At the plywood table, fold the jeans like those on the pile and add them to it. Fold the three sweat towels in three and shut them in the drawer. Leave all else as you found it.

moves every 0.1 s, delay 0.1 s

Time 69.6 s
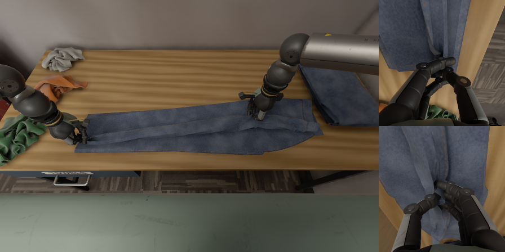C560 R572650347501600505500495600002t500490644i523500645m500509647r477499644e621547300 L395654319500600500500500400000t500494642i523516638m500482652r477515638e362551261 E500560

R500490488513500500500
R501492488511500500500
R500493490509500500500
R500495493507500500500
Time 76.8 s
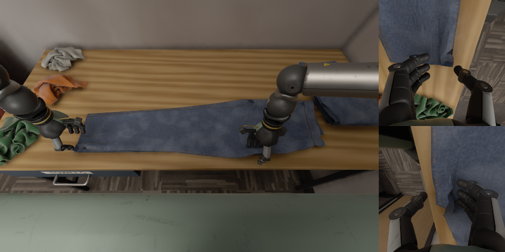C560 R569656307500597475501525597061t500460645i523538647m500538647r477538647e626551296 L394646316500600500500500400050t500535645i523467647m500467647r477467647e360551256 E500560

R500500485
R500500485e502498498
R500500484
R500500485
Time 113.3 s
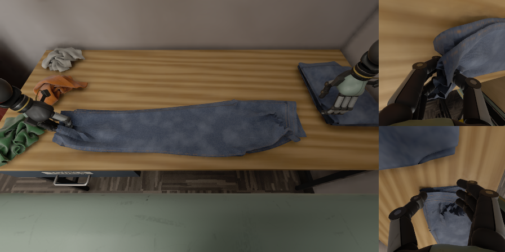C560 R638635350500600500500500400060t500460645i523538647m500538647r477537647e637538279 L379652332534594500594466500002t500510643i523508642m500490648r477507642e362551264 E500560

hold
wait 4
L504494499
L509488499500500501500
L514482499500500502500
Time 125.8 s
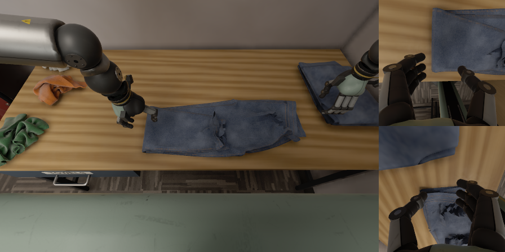C560 R637634350500600500500500400060t500460645i523538647m500538647r477537647e636538279 L459629327511599513599489499066t500543645i523459647m500459647r477459647e386531298 E500560

L468503504499499501500e480505481
L468504503499500501500
L472503503499500500500
L476502502499500500500
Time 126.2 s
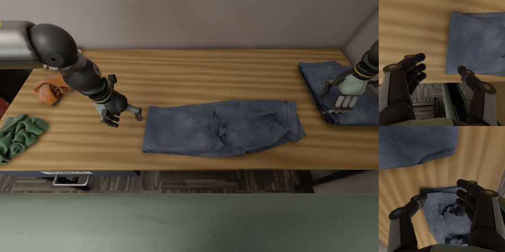C560 R638634350500600500500500400060t500460645i523538647m500538647r477537647e636538279 L446630329510599511599490499066t500543645i523459647m500459647r477459647e377533289 E500560

L482502501
L487501501
L493500500
hold
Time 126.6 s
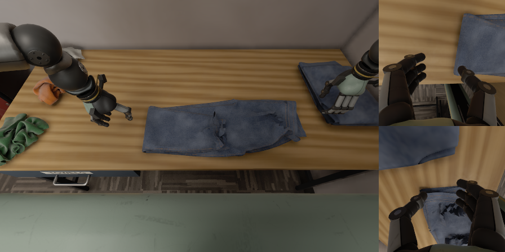C560 R638634350500600500500500400060t500460645i523538647m500538647r477537647e637538279 L437632330510599510599490499066t500543645i523459647m500459647r477459647e373535283 E500560

hold
hold
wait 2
L501500500
hold
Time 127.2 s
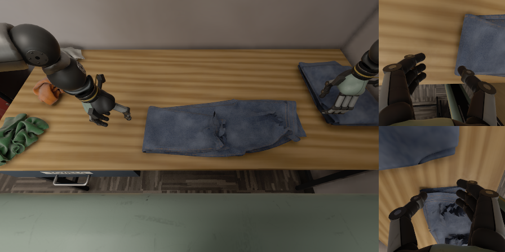C560 R638634350500600500500500400060t500460645i523538647m500538647r477537647e636538279 L437632330510599510599490499066t500543645i523459647m500459647r477459647e373535283 E500560

L500499499
hold
hold
L507501500499500499500t500504500i500497500m500497500r500497500
L517502502t500507500i500493500m500493500r500493500
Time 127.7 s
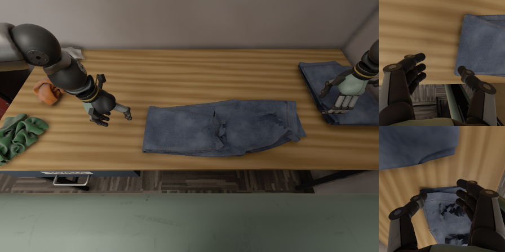C560 R638634350500600500500500400060t500460645i523538647m500538647r477537647e636538279 L437632330510599510599490499066t500543645i523459647m500459647r477459647e373535283 E500560

L527503504499500499500t500510500i500490500m500490500r500490500
L534504504499500498500t500512500i500489500m500489500r500489500e524495527
L538504504499500498500i500492500m500491500r500491500e526496528
L538503504499500498500i500495500m500495500
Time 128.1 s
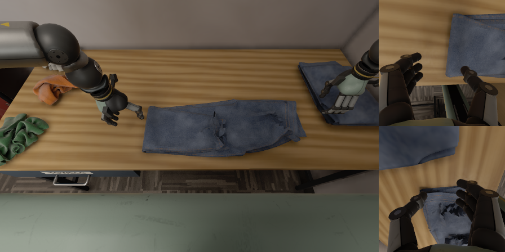C560 R638634350500600500500500400060t500460645i523538647m500538647r477537647e636538279 L449633332512599509599488500084t500551645i523450647m500450647r477450647e380534292 E500560

L538504505499500497500
L537504505499500498500
L537504505498500498500
L537504504499500497500
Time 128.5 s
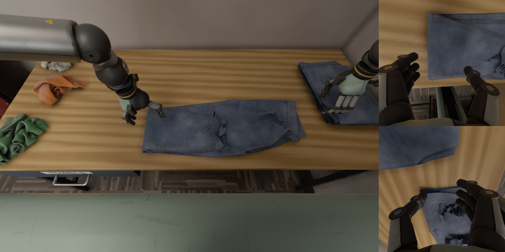C560 R638634350500600500500500400060t500460645i523538647m500538647r477537647e636538279 L466635334515599507599485500093t500556645i523445647m500445647r477444647e392534304 E500560

L537504504499501497500
L536504504499501498500e530503518
L537503505499500498500e533502517
L537504505499500497500
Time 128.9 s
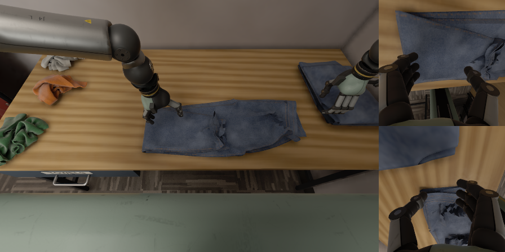C560 R637634350500600500500500400060t500460645i523538647m500538647r477537647e636538279 L482637337518598504598482499094t500557645i523445647m500445647r477444647e405536312 E500560

L536504505499500497500
L537503505499500498500
L537503504499500498500
L537504505499500498500
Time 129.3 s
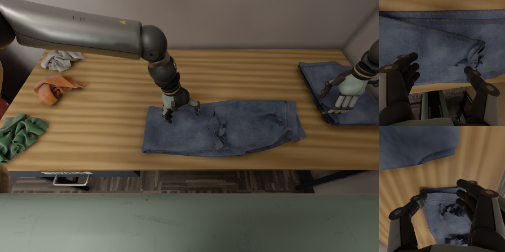C560 R637634350500600500500500400060t500460645i523538647m500538647r477537647e636538279 L499639339521598502598479500094t500557645i523445647m500445647r477444647e419539318 E500560

L537506505499500497500
L536507504499500497500
L534512503
L532516503
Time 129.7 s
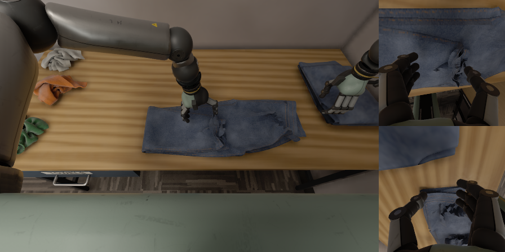C560 R637634350500600500500500400060t500460645i523538647m500538647r477537647e636538279 L516642342524597500597476500094t500557645i523445647m500445647r477444647e432543322 E500560

L526518502
L520517502
L514514501500500499500
L509509500
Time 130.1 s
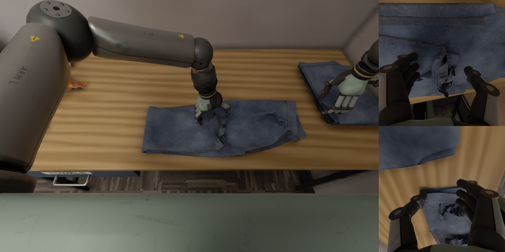C560 R637634350500600500500500400060t500460645i523538647m500538647r477537647e636538279 L528650343524597499597476500094t500557645i523445647m500445647r477444647e445550323 E500560

L504505499
hold
hold
hold
hold
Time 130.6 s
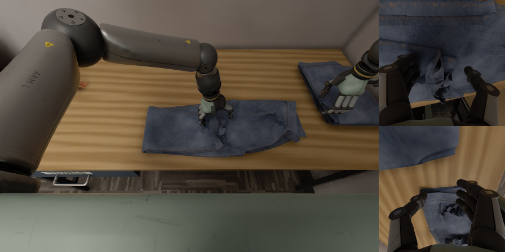C560 R637634350500600500500500400060t500460645i523538647m500538647r477537647e636538279 L531653344525597499597475500094t500557645i523445647m500445647r477444647e448552323 E500560

hold
L498499499
hold
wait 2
L503499499
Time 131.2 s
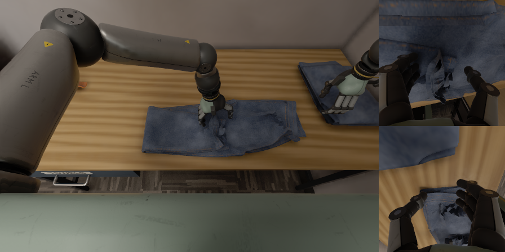C560 R637634350500600500500500400060t500460645i523538647m500538647r477537647e636538279 L531653344525597499597475500094t500557645i523445647m500445647r477444647e448552323 E500560

L507499498
L511499498
L513499498
L515499497501500500500
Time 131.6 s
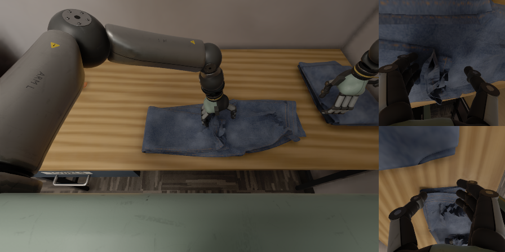C560 R637634350500600500500500400060t500460645i523538647m500538647r477537647e636538279 L535653344525597499597475500094t500557645i523445647m500445647r477444647e451552322 E500560

L515499498
L515499498
L514500497
L515500497
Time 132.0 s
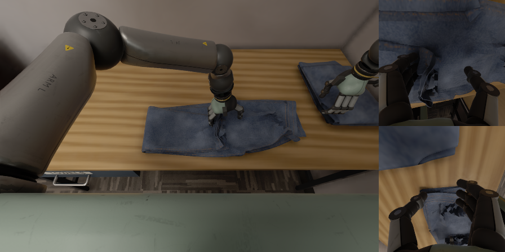C560 R637634350500600500500500400060t500460645i523538647m500538647r477537647e636538279 L542653343525597500597475500094t500557645i523445647m500445647r477444647e458553322 E500560

L515499497r500501500
L515499497
L515500497
L515500498
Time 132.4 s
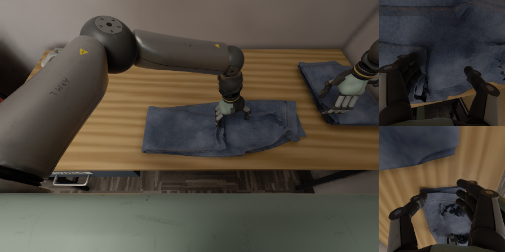C560 R637634350500600500500500400060t500460645i523538647m500538647r477537647e636538279 L549653342525597500597475500094t500557645i523445647m500445647r477444647e465554320 E500560

L515499498r500502500
L515499497
L515500497
L513500498r500501500
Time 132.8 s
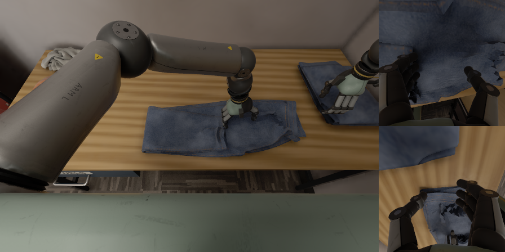C560 R637634350500600500500500400060t500460645i523538647m500538647r477537647e636538279 L556653342525597500597475500094t500557645i523445647m500445647r477445647e472555318 E500560

L510499498r500499500
L507499498
L505499498
hold
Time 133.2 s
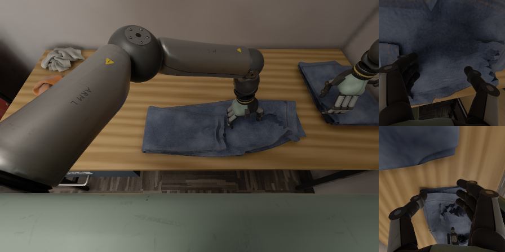C560 R637634350500600500500500400060t500460645i523538647m500538647r477537647e636538279 L560653341525597500597475500094t500557645i523445647m500445647r477445647e477555316 E500560

hold
hold
R497499499500497500500t500504500i500496500m500497500r500497500 L499490498
R495500499500493500500i500498500m500498500r500498500 L500479497
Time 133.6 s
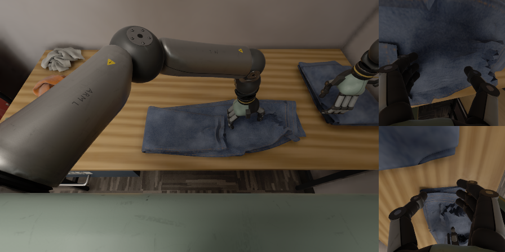C560 R637634350500600500501500400060t500460645i523538647m500538647r477537647e636538279 L561653341525597500597475500094t500557645i523445647m500445647r477445647e478555316 E500560

R493501498501490500500t500514498i500493499m500493499r500493499 L497468496
R492502498501488501500t500502500i500498500m500498500r500499500 L492463494
R491501499500486501500 L479469494501500501500
R491501500500486500500 L467478493502500502500
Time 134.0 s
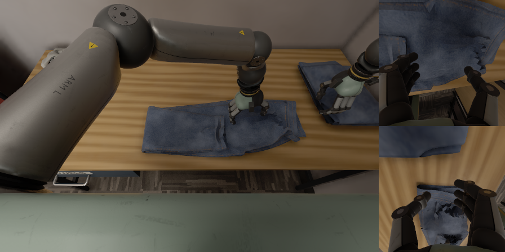C560 R634635350499600500517501401048t500467645i523533646m500533646r477533647e636538279 L558639340525597501597475500094t500557645i523445647m500445647r477444647e474548317 E500560

R491502500501486500500i500501500 L459487493502500502500
R491502499501486501500 L457492492501500502500
R491502498501486501500e500506502 L457494492501500502500e466489504
R492502498501487501500 L458495492502500502500
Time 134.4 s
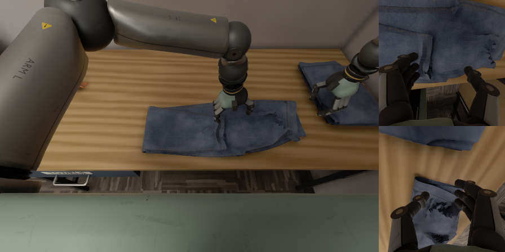C560 R631636350498600501538501408052t500465645i523534647m500534647r477534647e636538279 L541634337522597503598478500094t500557645i523445647m500445647r477444647e458542321 E500560

R493502498500487501500 L457494493502500502500
R492501499500486501500 L457494493502500502500
R491502500501486500500 L456494493501500502500
R492502499501486500500 L457494493501500502500
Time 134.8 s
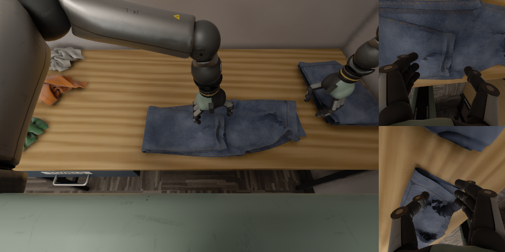C560 R627638350497600500557502418052t500465645i523534647m500534647r477534647e636539280 L522632334519598507598481499094t500557645i523445647m500445647r477444647e441537321 E500560

R493502499500486501500 L457495492502500503500
R494502499500486501500 L457495493502500503500
R494502499501486501500e499505503 L457496495501500502500
R494502499501486501500e500507502 L456497496501500502500
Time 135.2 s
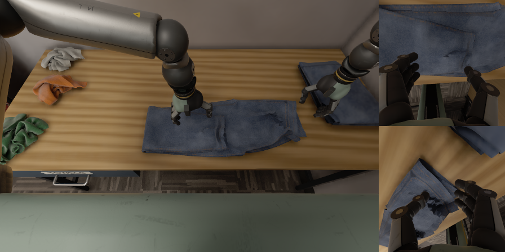C560 R625639350496600500573503432052t500465645i523534647m500534647r477534647e635539281 L504630331516598510599484499094t500557645i523445647m500445647r477444647e425534319 E500560

R494503498501487501500 L456499498
R494503499501487501500 L457500500500500501500
R494504499501486501500 L456501501
R494504499501486501500 L456501501500500501500
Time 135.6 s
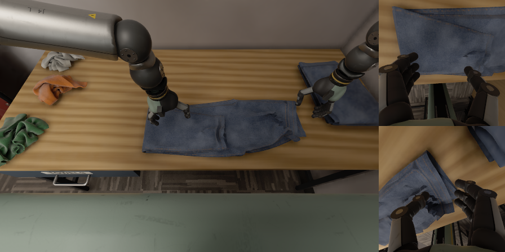C560 R622641350494600500586505449052t500465645i523534647m500534647r477534647e636541281 L484630331515598510599486499094t500557645i523445647m500445647r477444647e408533313 E500560

R495505499501486501500 L456501501500500502500e469499481
R496504499502486501500e499507502 L457501501e469499479
R497504499502487501500 L457501502e468502476
R498505498501487501500 L456502501500500501500
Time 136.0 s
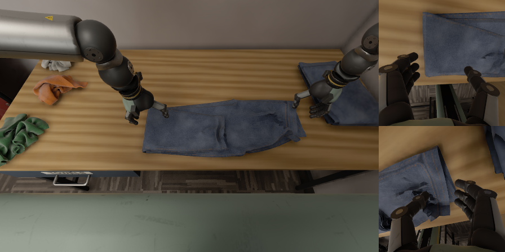C560 R621644350492600501595507469052t500465645i523534647m500534647r477534647e636542281 L465631332513599510599487499094t500557645i523445647m500445647r477444647e392534304 E500560

R498504499501486501500 L455501501500499502500
R497504499501486501500 L457501501
R497504499501488501500 L462501501500500501500
R498503499501490501500 L468501501
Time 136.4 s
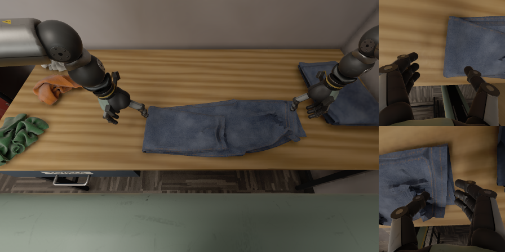C560 R620646350491600500599509489052t500465645i523534647m500534647r477534647e636543282 L447631332511599510599489499094t500557645i523445647m500445647r477444647e379536292 E500560

R499502499501492500500 L476500500500500501500
R499502499501495500500 L483500500
L491500500
R500499499500499500500
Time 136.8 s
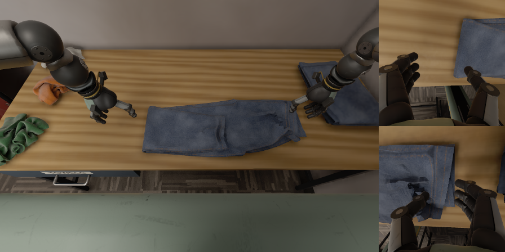C560 R620648350490600500600510499052t500465645i523534647m500534647r477534647e635544282 L437632333511599510599489499094t500557645i523445647m500445647r477444647e373538285 E500560

hold
L500499499
R500500499
R500502499
R500505499
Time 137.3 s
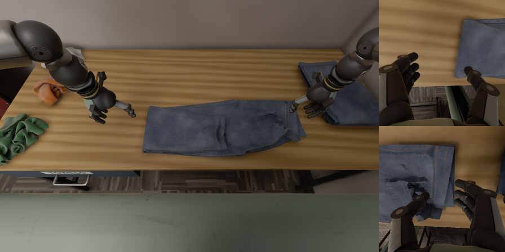C560 R620648350490600500600510500052t500465645i523534647m500534647r477534647e635544282 L437632333510599510599490499094t500557645i523445647m500445647r477444647e373538284 E500560

R500509500
R501511500
R501512500
R500512500500501501500
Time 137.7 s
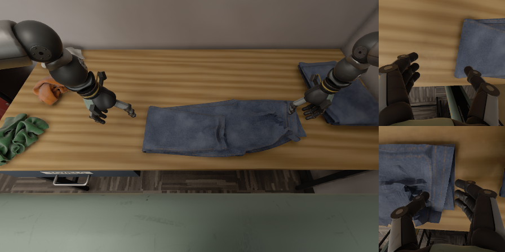C560 R620652350490600500600510500052t500465645i523534647m500534647r477534647e635545284 L437632333510599510599490499094t500557645i523445647m500445647r477444647e373538284 E500560

R499511499
R499509499
R499506499
R499504499
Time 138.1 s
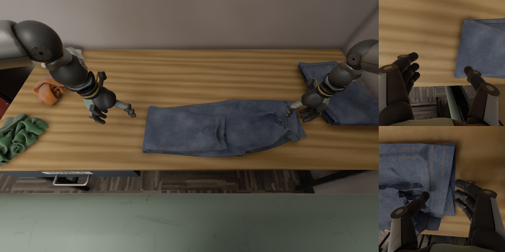C560 R620657351489599500599511499052t500465645i523534647m500534647r477534647e634548285 L437632333510599510599490499094t500557645i523445647m500445647r477444647e373538284 E500560

hold
hold
hold
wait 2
R499501499
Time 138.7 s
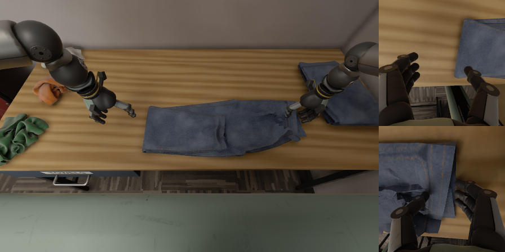C560 R620658351489599500599511499052t500465645i523534647m500534647r477534647e634549285 L437632333510599510599490499094t500557645i523445647m500445647r477444647e373538284 E500560

R499502499
R499502499
R499503499
R499503499
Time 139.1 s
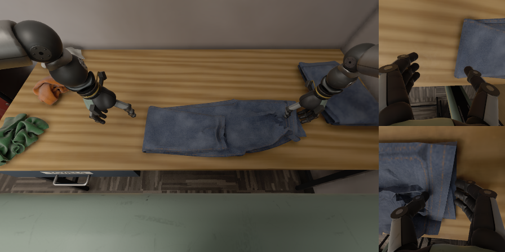C560 R620659351489599500599511499052t500465645i523534647m500534647r477534647e633549286 L437632333510599510599490499094t500557645i523445647m500445647r477444647e373538284 E500560

R499503499
hold
Rm500501500
R500503499t500499500
hold
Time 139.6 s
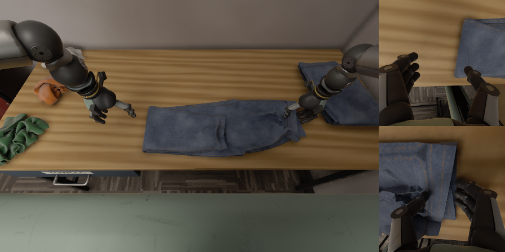C560 R620660351490600500600510499052t500464645i523534646m500534646r477534647e633549287 L437632333511599510599489499094t500557645i523445647m500445647r477444647e373538285 E500560

hold
hold
Ri500500501
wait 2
R499503499t500503500i500497500m500497500r500497500
R498503499t500505500i500495500m500495500r500495500
R497503499t500505500
R496502498500499501500t500505500i500495500m500495500r500495500
R495502498t500505500i500495500m500495500r500495500
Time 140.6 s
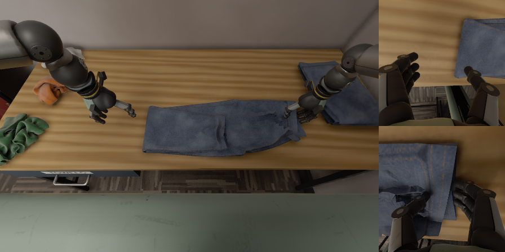C560 R620660351490600500600510499046t500467645i523532646m500531646r477532646e633549287 L437632333511599510599490499094t500557645i523445647m500445647r477444647e373538285 E500560

R496502498t500506500m500495500r500495500
R496502498i500496500m500495500r500495500
R496502498t500506499i500496500m500495500r500495500
R496502498t500506499i500496500m500495500
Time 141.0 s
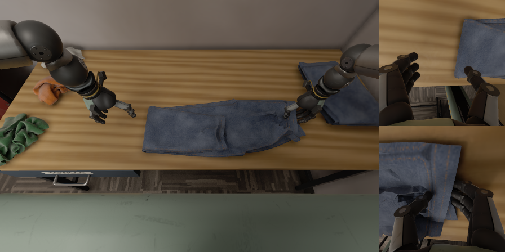C560 R618660351490600500600510500037t500472645i523527646m500526646r477528646e633549287 L437632333511599510599490499094t500557645i523445647m500445647r477444647e373538284 E500560

R496503498t500506500i500496500m500495500r500495500
R496503498i500496500m500495500
R496502497t500505500i500496500m500495500r500495500
R497503497t500505500i500495500m500495500r500495500
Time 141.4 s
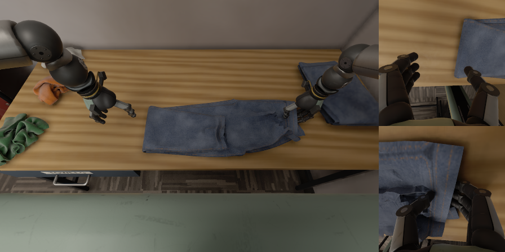C560 R617660351490599500599510500029t500476645i523524646m500523647r477525646e633549287 L437632333511599510599490499094t500557645i523445647m500445647r477444647e373538285 E500560

R497503498t500505500i500495500m500495500r500495500
R496502498t500505500i500495500m500495500r500495500
R497503498t500505500i500495500m500495500r500495500
R497503498t500505500i500495500m500494500r500495500
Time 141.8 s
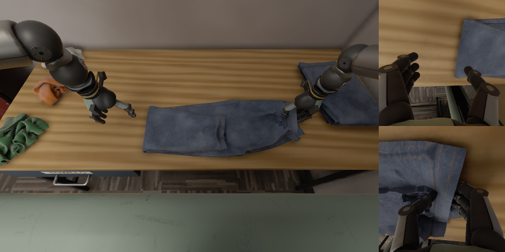C560 R616660351489599500599511500020t500481645i523520647m500519647r477521647e633549287 L437632333511599510599490499094t500557645i523445647m500445647r477444647e373538285 E500560

R497503497t500500501i500495500m500494500r500495500
R497503497t500499500i500495500m500493499r500494500
R497503498i500495500m500492499r500494500
R497503498i500494500r500494500
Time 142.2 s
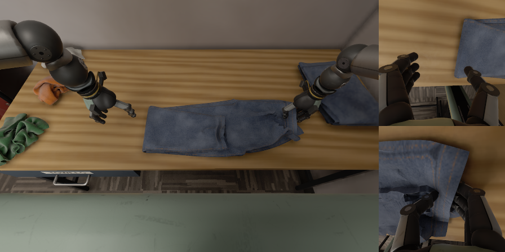C560 R615660351489599501599511500015t500483645i523516647m500515648r477517647e633549287 L437632333511599510599490499094t500557645i523445647m500445647r477444647e373538285 E500560

Ri500494499m500493499r500493499
Ri500494499m500492499r500493499
R499502498i500494499r500493499
Ri500494500m500492499r500494500
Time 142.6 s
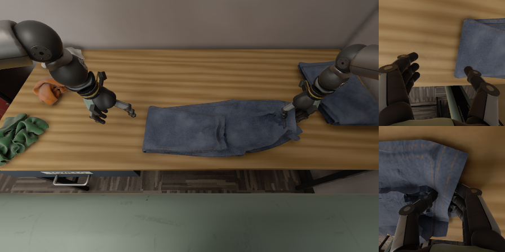C560 R614660351489599501599511500012t500482645i523511647m500511648r477511647e633549287 L437632333511599510599490499094t500557645i523445647m500445647r477444647e373538285 E500560

R499503498i500494500m500497499r500493500
Ri500494499r500493499
Rt500500501i500493499r500492499
Ri500493499
